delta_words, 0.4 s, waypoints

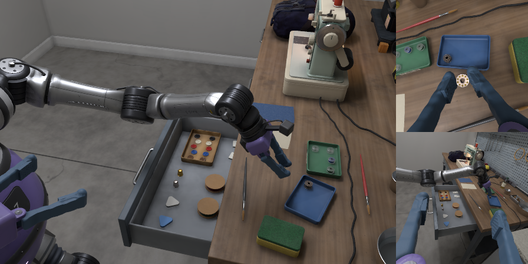R -224 418 388, 54 23 81, 82 7 -57, 100. L 206 635 634, 60 78 -18, -28 0 -96, 19. Camera 874, 0 64 77, 100 0 0

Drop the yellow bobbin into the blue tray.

R tipaway 0 L right 56 down 39 near 35 tipnear 1 tipright 3 close 18
